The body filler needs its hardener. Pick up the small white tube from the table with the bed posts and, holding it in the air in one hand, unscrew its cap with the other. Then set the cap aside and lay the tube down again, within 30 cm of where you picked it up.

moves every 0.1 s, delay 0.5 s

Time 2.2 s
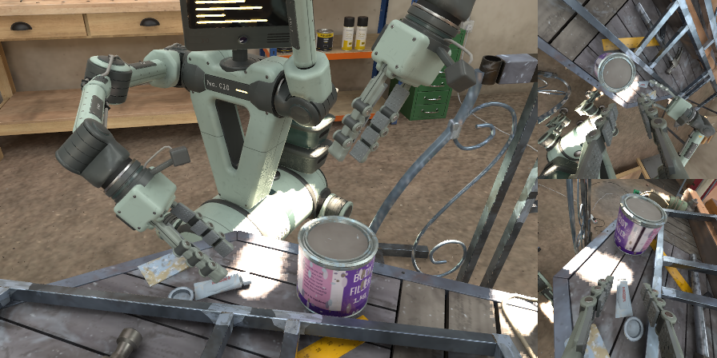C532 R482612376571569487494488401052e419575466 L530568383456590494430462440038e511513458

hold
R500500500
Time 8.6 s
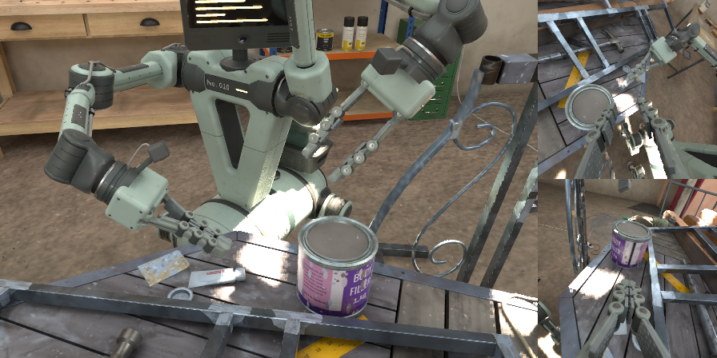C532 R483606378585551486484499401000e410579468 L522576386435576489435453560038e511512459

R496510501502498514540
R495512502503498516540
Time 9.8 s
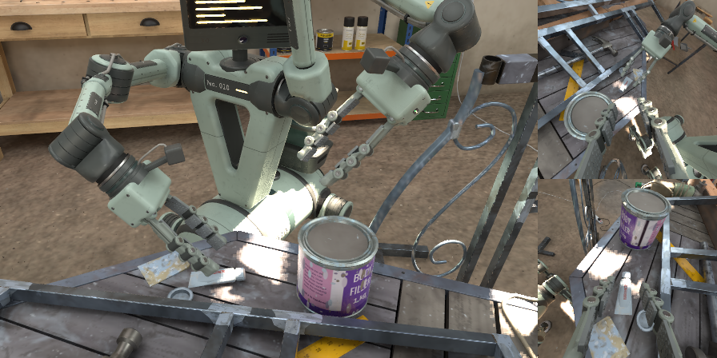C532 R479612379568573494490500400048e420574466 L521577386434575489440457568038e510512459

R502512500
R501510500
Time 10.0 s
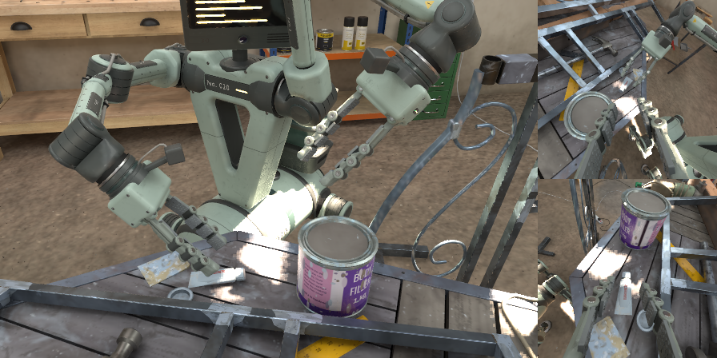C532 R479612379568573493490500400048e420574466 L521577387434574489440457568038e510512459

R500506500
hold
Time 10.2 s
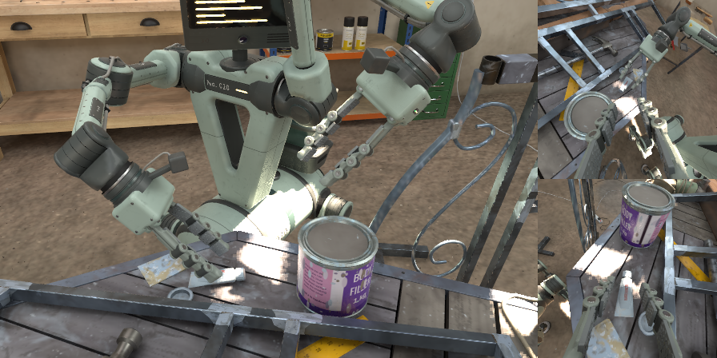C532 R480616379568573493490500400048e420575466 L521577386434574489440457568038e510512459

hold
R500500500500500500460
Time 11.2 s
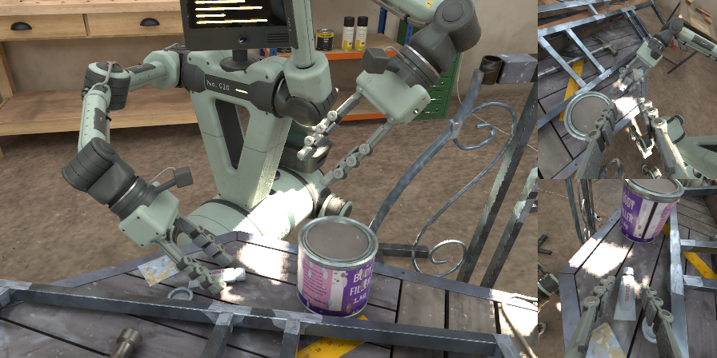C532 R481621379568573493490500400043e418578466 L521577387434574489440457568038e510512459

hold
hold
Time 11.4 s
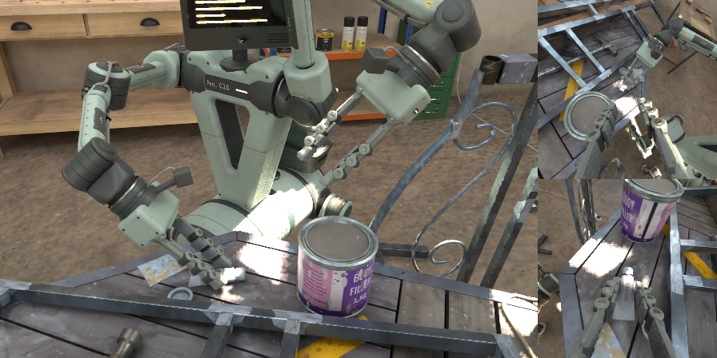C532 R481621379568573493490500400027e418578466 L521577387434574489440457568038e510512459

hold
R500495500 L499500500494508500500
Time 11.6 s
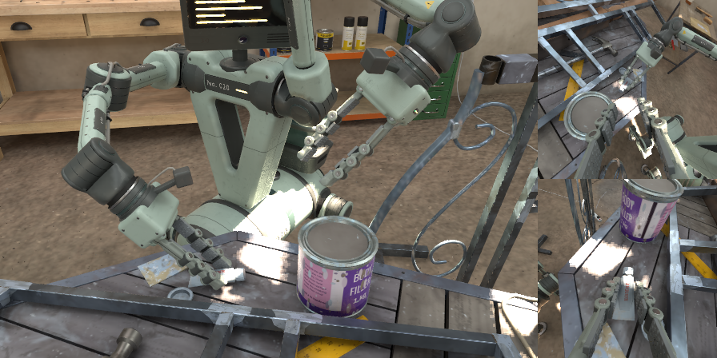C532 R481621379568573493490500400026e419578466 L521577386434574489440457568038e510512459

R500488500 L496501499486516500500e502501498
R497478501499500497500 L490503497480524500500e499502496
R493472501498500492500 L483505495475529500500e502501497
R487473500496500486500 L477507493473531500500e496503494
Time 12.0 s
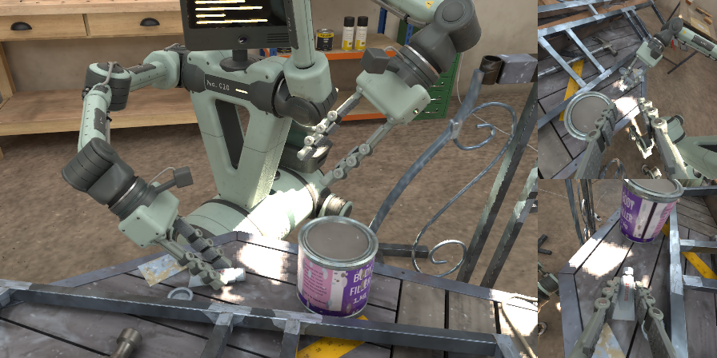C532 R481621379568573493490500400026e419578466 L521577386434574489440457568038e510512459

R484477501494500481500 L472510492472531501500e492504493
R481485501494501479500 L466514491471530501500e486506491
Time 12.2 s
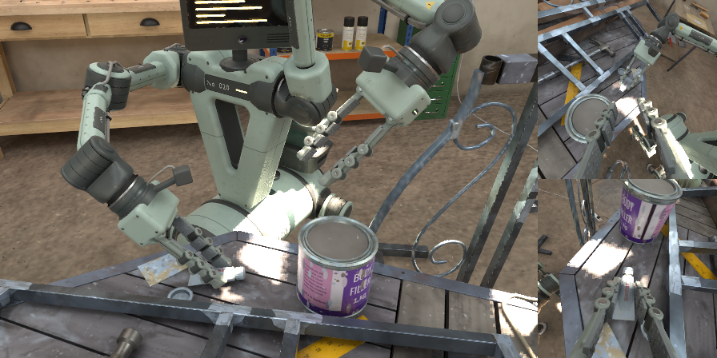C532 R481619379568573493490500400026e419578466 L520577386433574489446462576038e511512459

R483490502494501479500 L464517492470529501500e488505493
R489494501493501480500 L464519493472528501500e495503495
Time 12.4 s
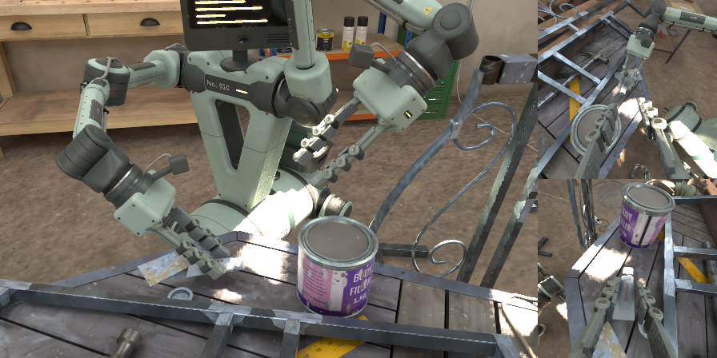C532 R480614379570571492490499401026e418576466 L517578386431572491463477590038e511513458

R495494501494501482500 L468520495475524502500
R500495501496500487500 L477517497484515502500
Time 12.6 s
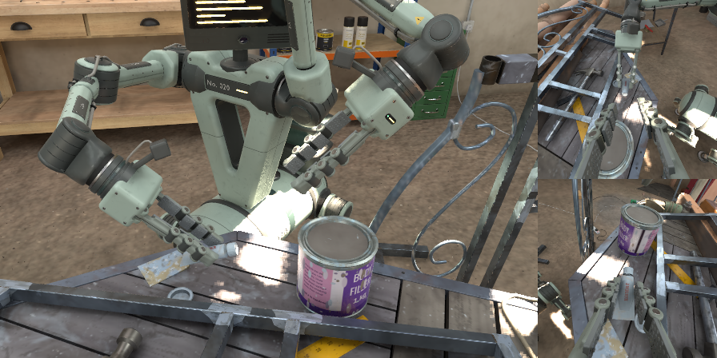C532 R477608379578562489490496401026e413576468 L512579384429570492486497599038e510513457

R503495500498500492500 L485511499492507501500
L493505499
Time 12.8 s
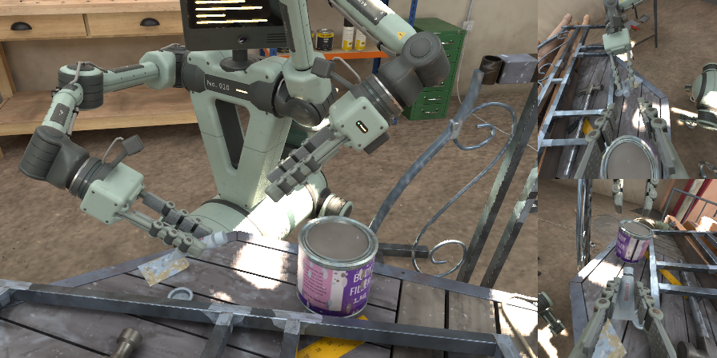C532 R473605379587548486488493401026e403580470 L504583382427568494509519598038e507515455

L498501500
L500500500
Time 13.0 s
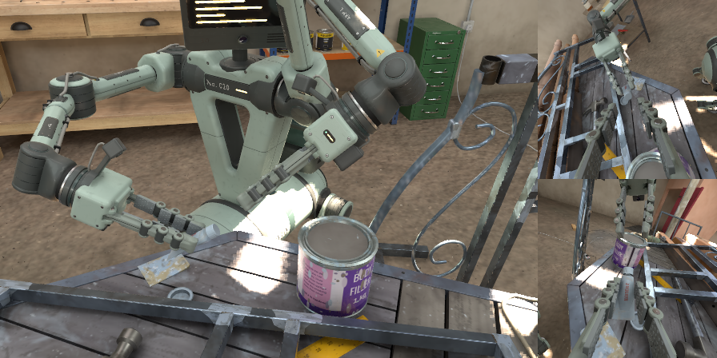C532 R471604380593533483486490402026e397586473 L496587380425566495529539588038e506515454

R500500501499500500500
hold
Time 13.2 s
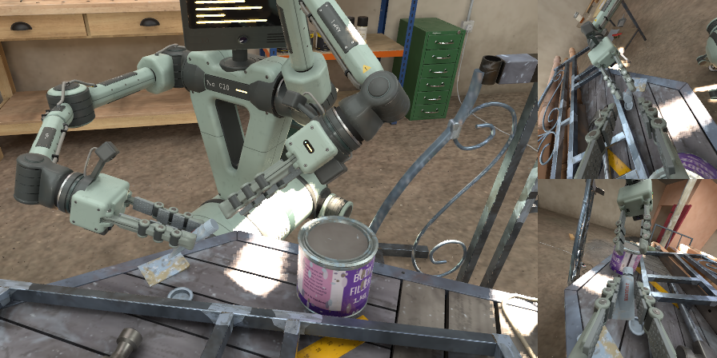C532 R471602380595525482485489402026e394591474 L491591380423564496536548580038e506516453

R500500500
L499501500
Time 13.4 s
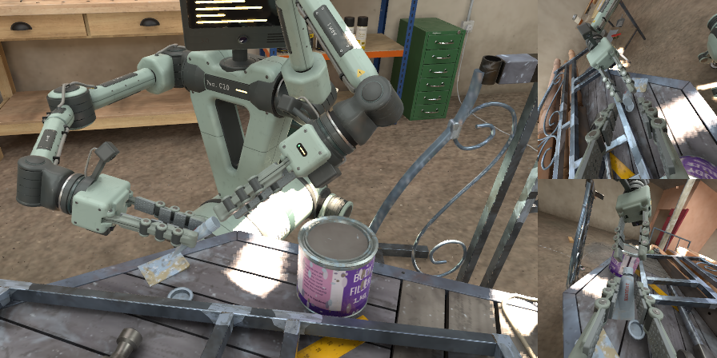C532 R472602380596523482484489402026e394593474 L490592380423564496537549579038e505516453

L494505500
L488510499
L487511499
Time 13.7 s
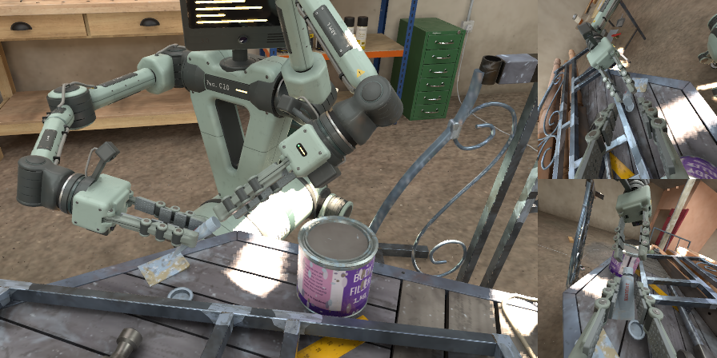C532 R472602380596523482484488402026e394593474 L490592380423564496537549579038e505516453

L490509500
L495505500
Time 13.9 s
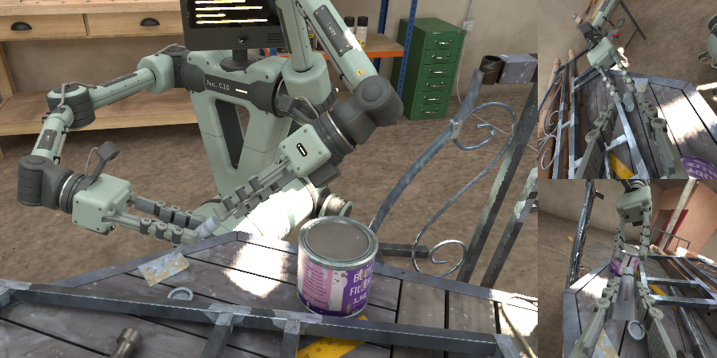C532 R472602380596523482484488402026e394593474 L490592380423564496536549579038e505516453

L498502500
hold
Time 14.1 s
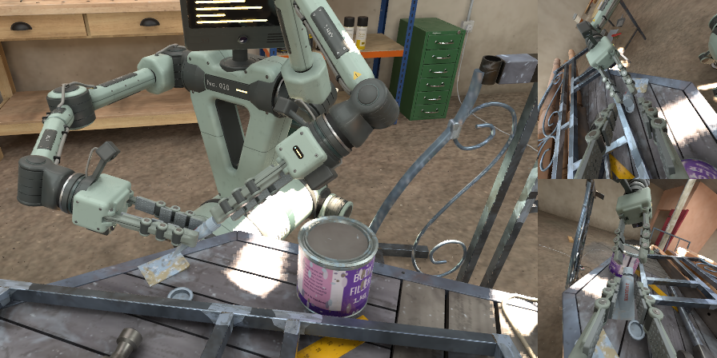C532 R472602380596523482484488402026e394593474 L488593380423564496536549579038e504516453

L500499500500500500461
hold
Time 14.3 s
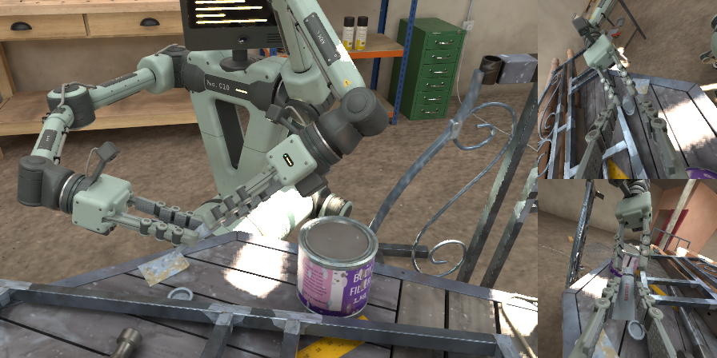C532 R472602380596523482484488402026e394593474 L485596380423564496537549579038e503517452

L500500500
hold
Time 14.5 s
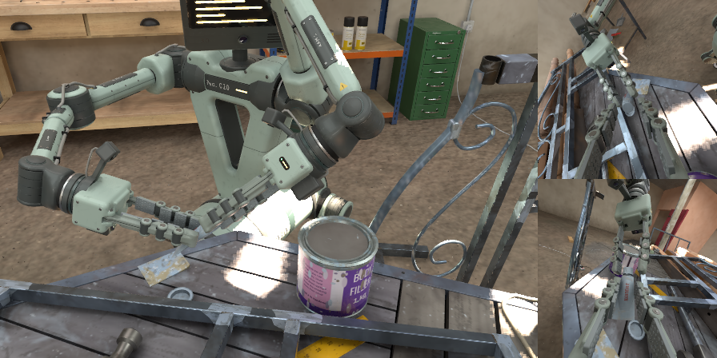C532 R472602380596523482484488402026e394593474 L484596380423564496536549579038e502517452

hold
hold
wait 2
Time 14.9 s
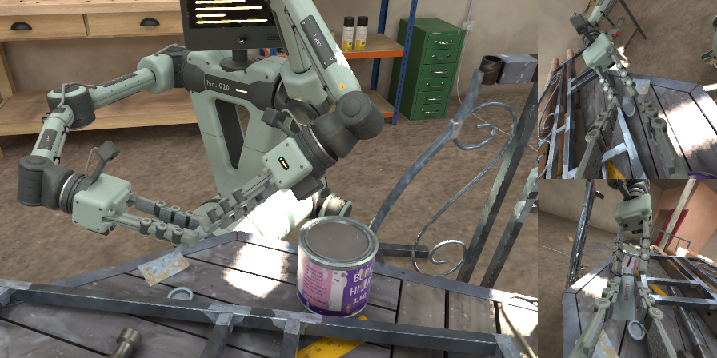C532 R472602380596523482484488402026e394593474 L484596380423564496536549579038e502517452

L500499500501499500500
R500500501499501500500 L500499500508492500500e491503499
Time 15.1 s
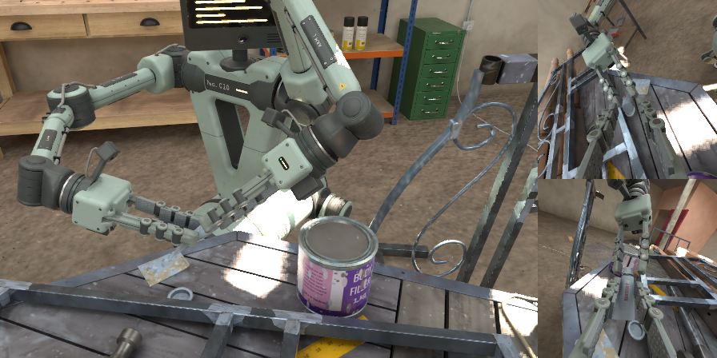C532 R472602380596523482484488402026e394593474 L484596380423564496536549579031e502517452

R501501501497502500500 L500500500518484501500e480509496
R500501501495504500500 L500500499528476502500
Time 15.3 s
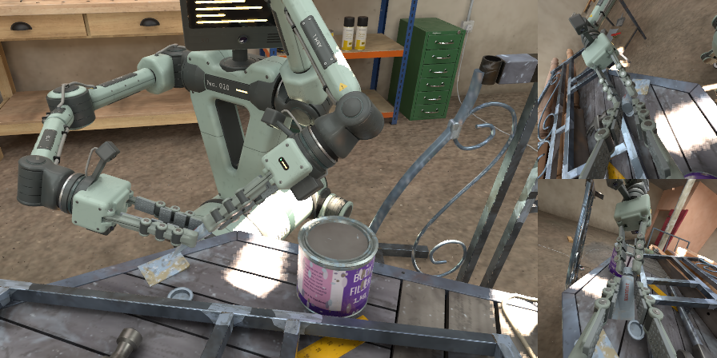C532 R472602380596523482484488402026e394593474 L484596380423564496537549579018e502517452

R500501501494505500500 L500500499536470502500
R500500502494505500500 L500499500539467502500
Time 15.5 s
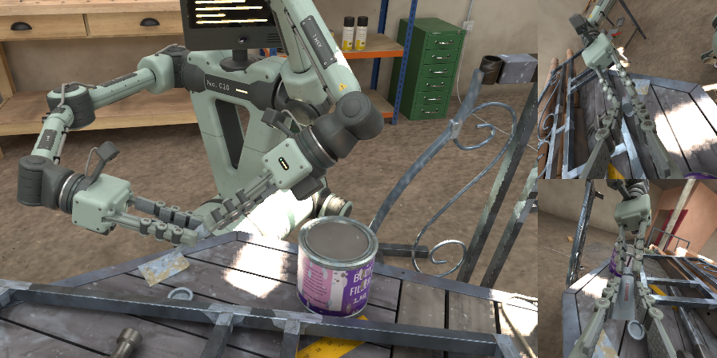C532 R472602380596523482484488402026e394593474 L484597380423564496537549579018e502517452

R500501501494504500500e489502508 L500499500539466502500
R500501501493504500500 L500499500539467503500
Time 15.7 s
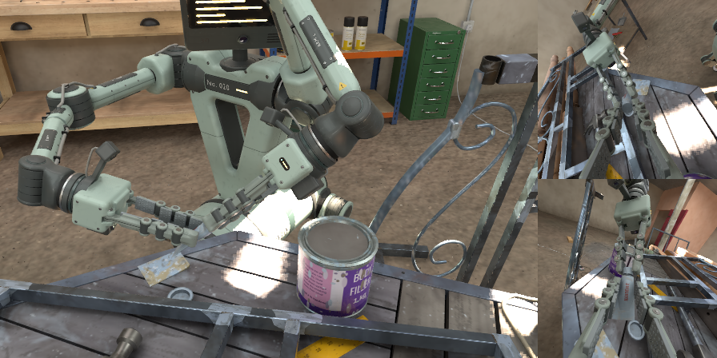C532 R472602380596523481483487402026e393593474 L484596380424564496532544584018e500518452

R501501501493505500500 L500499500539467503500
R501502501494505500500 L500500500540466503500
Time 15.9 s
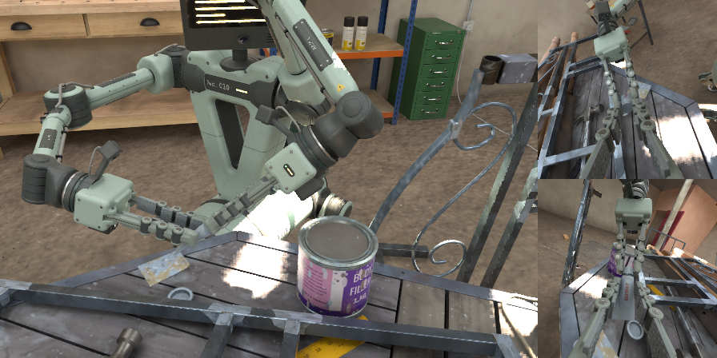C532 R472602380595522477480484403026e391594476 L484597380423564496516526595018e496520450

R500501502494504499500 L499499500540467503500e499501501
R501501501494504499500 L500499500539467503500
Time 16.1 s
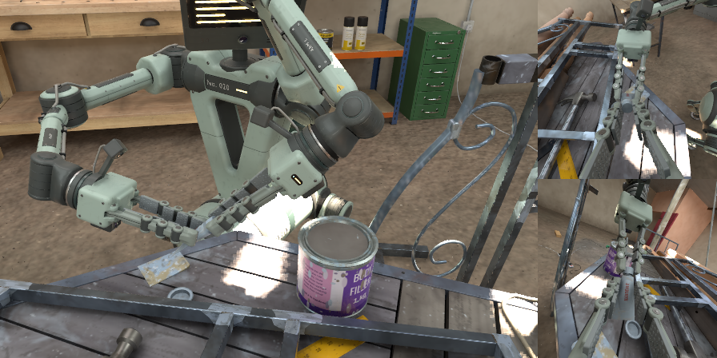C532 R472602380594520472476479405026e387595478 L485596380424565496491496599018e494522450

R501501501494505500500 L500499500539467503500
R501501501493505500500 L500499500540467503500
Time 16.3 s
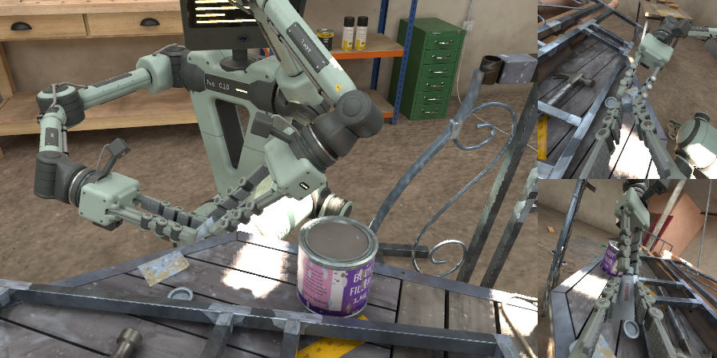C532 R472602381593518467472474407026e385595480 L485596380424564496467466588018e492523449

R501502501493505499500 L500500500540466503500
R501502501494504500500 L500499500539466503500
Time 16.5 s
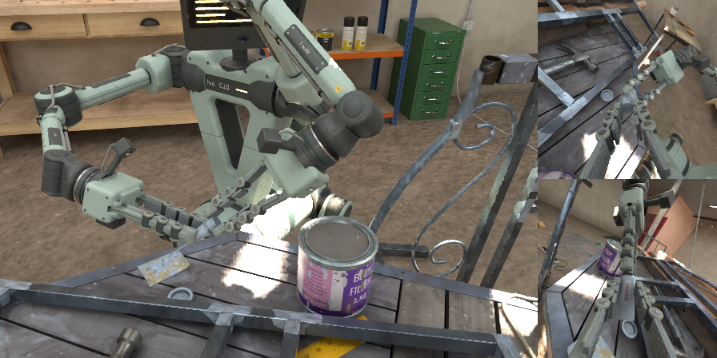C532 R472602381591517462468470410026e382596482 L485596380424564495447442562018e490524449

R500501501494504500500 L500499500539467503500
R501501501494505499500 L500499500539467503500e498502498
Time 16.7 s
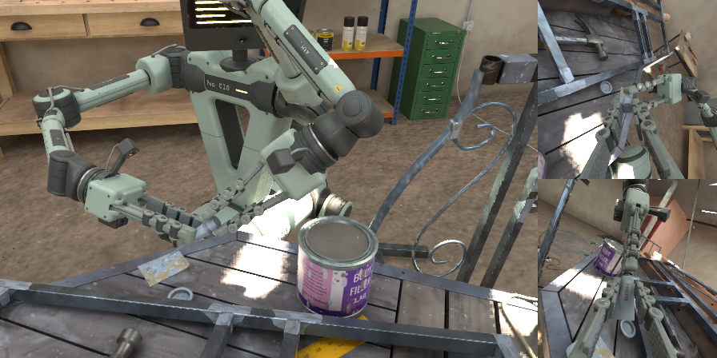C532 R472602381590514458465466413026e381598483 L485596380424565495437427527018e490524449

R501501501494505499500 L500499500540466503500
R501501501494505500500 L500499500540466504500e503498500
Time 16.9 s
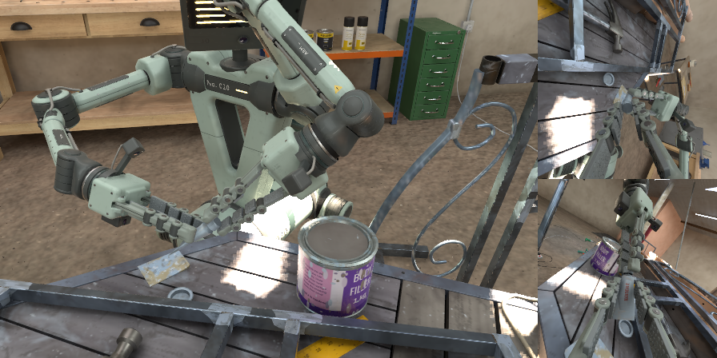C532 R472602381588512453461462416026e379600485 L485596380424565496436424488018e488525448

R500502501494505500500 L500500500539466504500
R501502501494504500500 L500500500539467503500
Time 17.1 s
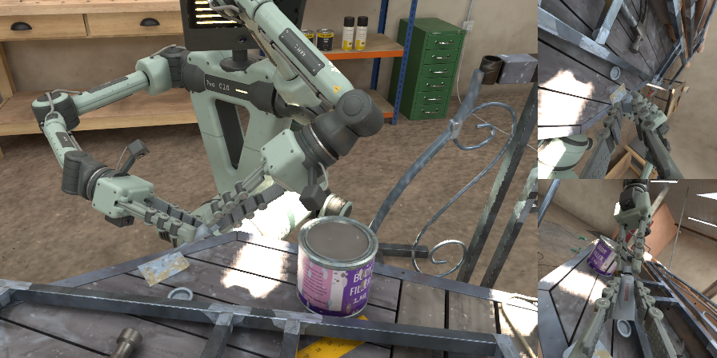C532 R472602381586509449457458420026e378602486 L485596380424565495446433450018e486527448

R500501501494505499500 L499499500539467503500e507495502
R501501501494505499500 L500499500539466503500e510492503
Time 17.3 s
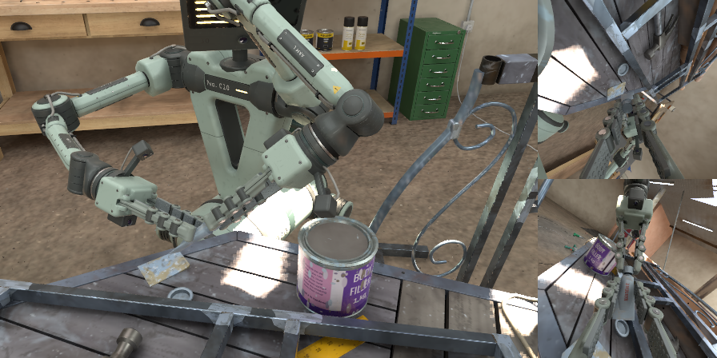C532 R472603382584506445454454424026e377604487 L485596380424565496463452420018e485527448

R502501501494505500500 L501499500539466503500
R501502500494505500500 L500500499540466503500
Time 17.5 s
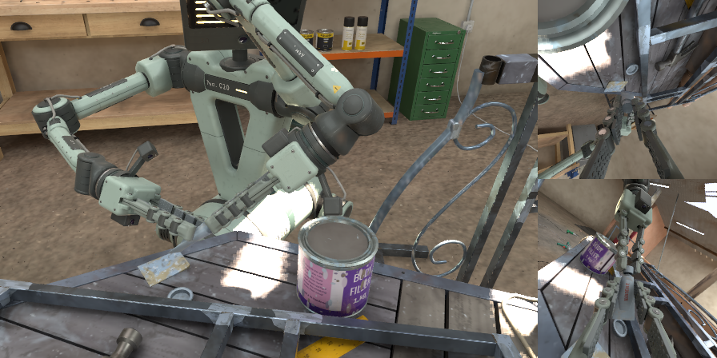C532 R472603382581503442451450428026e376606489 L485596380424565496488479403018e485527448

R501502500493505500500 L500500500540466503500
R501501501493505500500 L500499500539466503500e505497502
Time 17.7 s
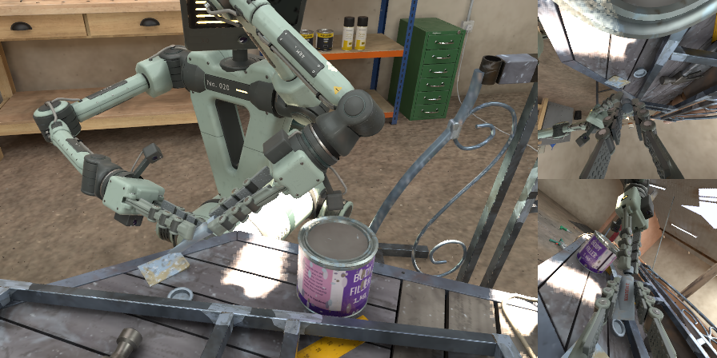C532 R472603382579500439448447433026e376609489 L485596380424565496513509401018e485528447

R501501501494505500500 L500499500539467503500e510492503
R501501501494505500500 L500499500539467503500
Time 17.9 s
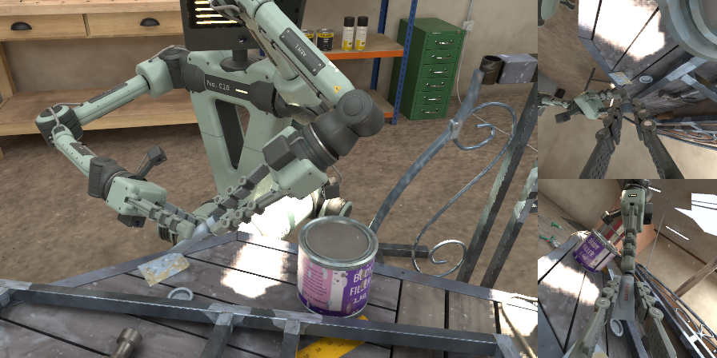C532 R473603382576496435445444438026e376613490 L485596380424565496537538415018e487526448

R501501501494504500500 L500499500537469503500
R500501500497502500500 L501499500523481502500
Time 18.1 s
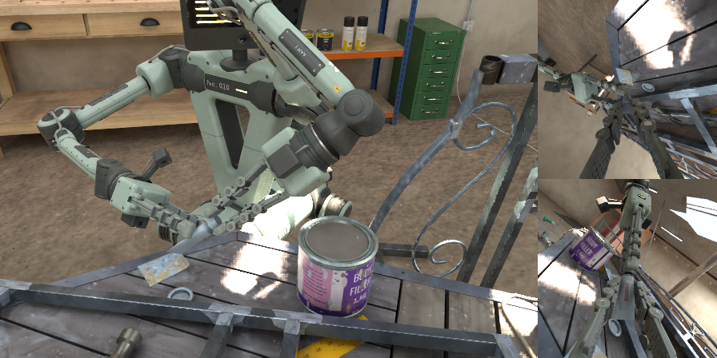C532 R473603382573493432442441443026e376615491 L485596380424565496555561443018e486527447

L503497499507493501500
L503497500
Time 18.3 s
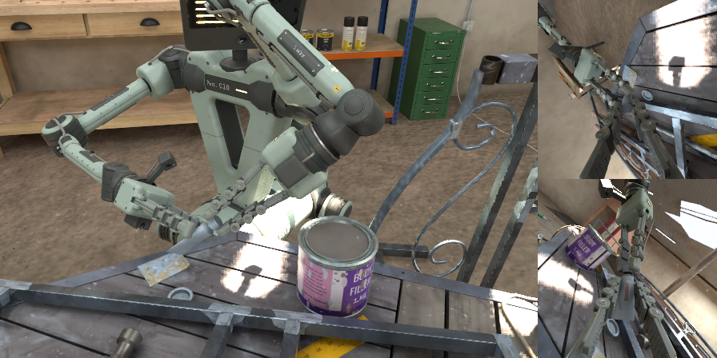C532 R473604382570489430440439449026e377620492 L485596380424565495564574480018e486527448

L503497501
hold
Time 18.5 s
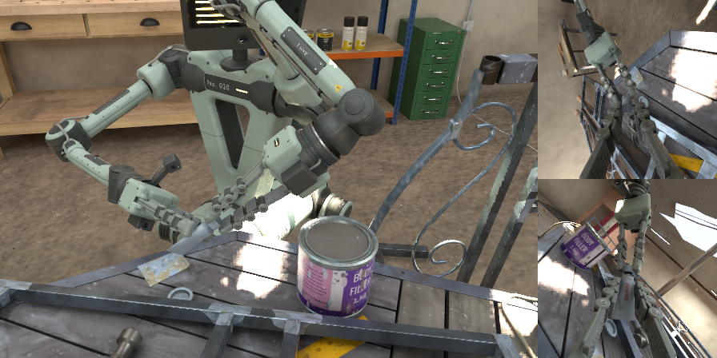C532 R473604383567486428437437455026e379624493 L485596380424565496563575519018e487526448

L501499500
hold
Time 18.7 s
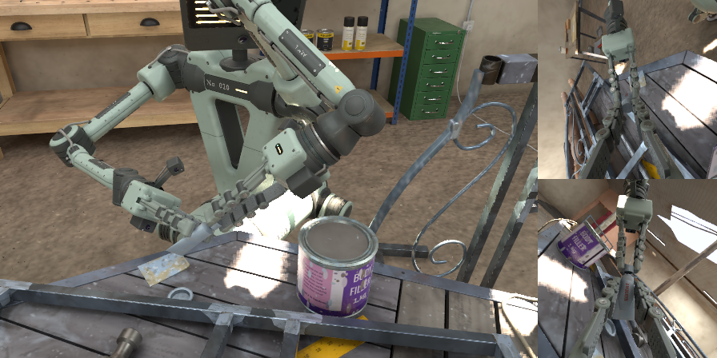C532 R473604383566483427436435458026e380626493 L485596380424564496557570543018e486527447

hold
Le505497501
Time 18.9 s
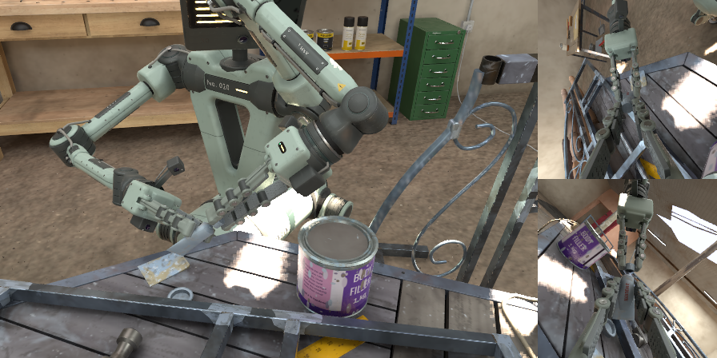C532 R473604383566484427437435457026e380626493 L486595380423564495556570544018e486527448

Le514491504
Le522485507
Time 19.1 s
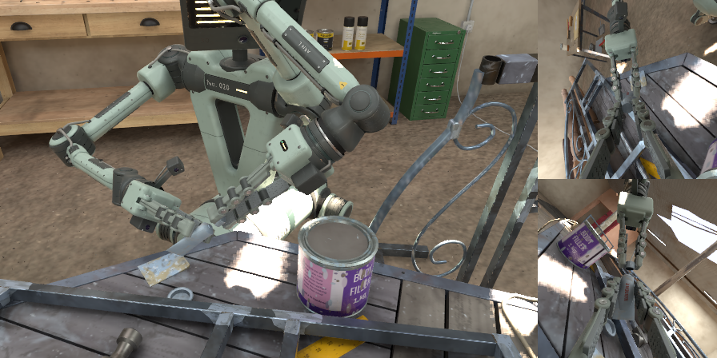C532 R473604383566484427437435457026e380626493 L486594380423564495556570544018e486526448

L501500500e527483508
Le528484508
